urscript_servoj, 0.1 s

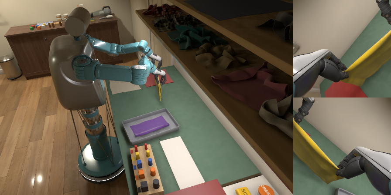R joints 89 28 -101 100 44 -73 90, 540 -104 190, 1 0 -100, 99 -12 1, 1, tips 14 35 125, 21 51 126, 5 52 126. L joints 56 21 -49 86 32 -76 31, 589 108 190, 0 0 -100, -97 25 0, 0, tips 15 -34 125, 22 -50 126, 6 -50 125. Torso joints 366. Base. Camera 117 -1312 1033, 20 77 -60, 95 -29 -6
servoj([1.5484, 0.4883, -1.7695, 1.7378, 0.7601, -1.2806, 1.5700]) # right
rq_move(253) # right
set_thumb([0.014, 0.035, 0.125]) # right
set_index([0.021, 0.051, 0.126]) # right
set_middle([0.005, 0.052, 0.126]) # right
servoj([0.9773, 0.3613, -0.8584, 1.5051, 0.5538, -1.3241, 0.5376]) # left
rq_move(254) # left
set_thumb([0.015, -0.034, 0.125]) # left
set_index([0.022, -0.050, 0.126]) # left
set_middle([0.006, -0.050, 0.125]) # left
set_torso([0.366])
set_base([0.000, 0.000, 0.0000])

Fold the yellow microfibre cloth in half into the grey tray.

servoj([1.5373, 0.4327, -1.7544, 1.7658, 0.7544, -1.4011, 1.6899]) # right
rq_move(255) # right
set_thumb([0.019, 0.067, 0.112]) # right
set_index([0.019, 0.031, 0.117]) # right
set_middle([0.005, 0.043, 0.121]) # right
servoj([0.9957, 0.3892, -0.8458, 1.4647, 0.6568, -1.2663, 0.3859]) # left
rq_move(255) # left
set_thumb([0.018, -0.065, 0.112]) # left
set_index([0.018, -0.030, 0.116]) # left
set_middle([0.005, -0.042, 0.121]) # left
set_base([0.000, 0.000, -0.0002])
